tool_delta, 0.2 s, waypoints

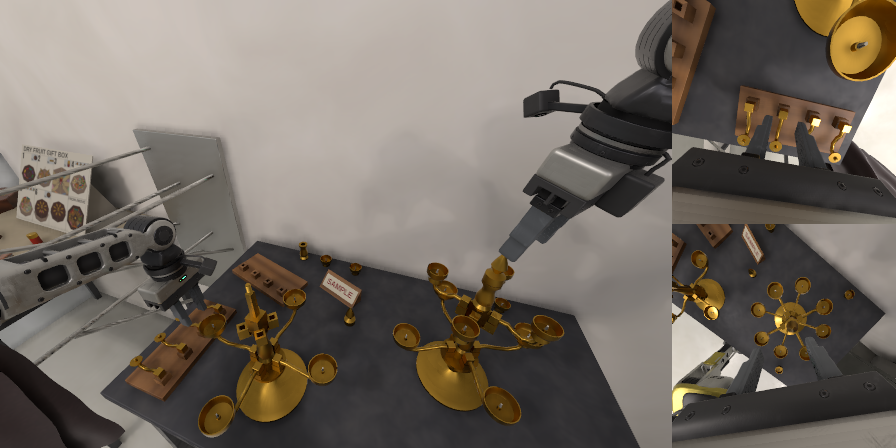R 237 189 256, -10 98 17, 86 0 51, 59. L -313 470 370, 8 100 -3, -33 0 -95, 33. Base. Head -11 33. Camera 558, 0 54 84, 100 0 0

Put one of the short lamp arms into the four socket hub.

R500500500 L500499517 B500500500
